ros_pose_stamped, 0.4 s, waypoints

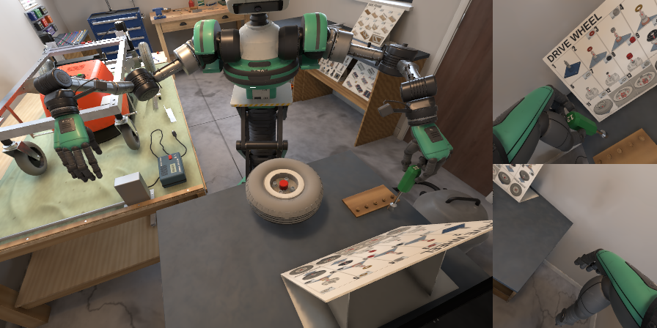R 584 -436 281, 0 0 -100, 89 46 0, 95, tips 15 -8 124, 21 102 126, 4 102 125, -12 103 122, -27 100 104. L 547 433 208, 1 -1 -100, -93 -37 -1, 16, tips 15 -24 124, 15 -66 125, 7 -44 71, -10 -40 63, -21 -39 57. Base. Camera 1016 50 690, -72 -11 -69, -8 99 -7
right_pose: {position: {x: 0.5838, y: -0.4358, z: 0.2810}, orientation: {x: -0.519, y: -0.855, z: -0.002, w: 0.000}}
right_gripper: {position: 0.0952}
right_thumb: {thumb_x: 0.0151, thumb_y: -0.0084, thumb_z: 0.1239}
right_index: {index_x: 0.0208, index_y: 0.1018, index_z: 0.1255}
right_middle: {middle_x: 0.0041, middle_y: 0.1018, middle_z: 0.1252}
right_ring: {ring_x: -0.0123, ring_y: 0.1027, ring_z: 0.1216}
right_little: {little_x: -0.0275, little_y: 0.1005, little_z: 0.1044}
left_pose: {position: {x: 0.5465, y: 0.4331, z: 0.2081}, orientation: {x: -0.827, y: 0.561, z: -0.006, w: 0.000}}
left_gripper: {position: 0.0156}
left_thumb: {thumb_x: 0.0149, thumb_y: -0.0244, thumb_z: 0.1241}
left_index: {index_x: 0.0151, index_y: -0.0660, index_z: 0.1254}
left_middle: {middle_x: 0.0068, middle_y: -0.0440, middle_z: 0.0709}
left_ring: {ring_x: -0.0098, ring_y: -0.0402, ring_z: 0.0630}
left_little: {little_x: -0.0213, little_y: -0.0395, little_z: 0.0568}
base: {forward: 0.0000, left: 0.0000, turn_left: 0.000}

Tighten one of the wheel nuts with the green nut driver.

right_pose: {position: {x: 0.5837, y: -0.4359, z: 0.2811}, orientation: {x: -0.519, y: -0.855, z: -0.002, w: 0.000}}
right_gripper: {position: 0.0954}
right_thumb: {thumb_x: 0.0148, thumb_y: -0.0094, thumb_z: 0.1242}
right_index: {index_x: 0.0209, index_y: 0.1024, index_z: 0.1249}
right_middle: {middle_x: 0.0041, middle_y: 0.1016, middle_z: 0.1252}
right_little: {little_x: -0.0278, little_y: 0.1019, little_z: 0.1036}
left_pose: {position: {x: 0.5453, y: 0.4267, z: 0.2120}, orientation: {x: -0.826, y: 0.563, z: -0.006, w: 0.000}}
left_gripper: {position: 0.0000}
left_thumb: {thumb_x: 0.0153, thumb_y: -0.0391, thumb_z: 0.1209}
left_index: {index_x: 0.0174, index_y: -0.0516, index_z: 0.1213}
left_middle: {middle_x: 0.0068, middle_y: -0.0440, middle_z: 0.0684}
left_ring: {ring_x: -0.0098, ring_y: -0.0407, ring_z: 0.0604}
left_little: {little_x: -0.0213, little_y: -0.0395, little_z: 0.0553}
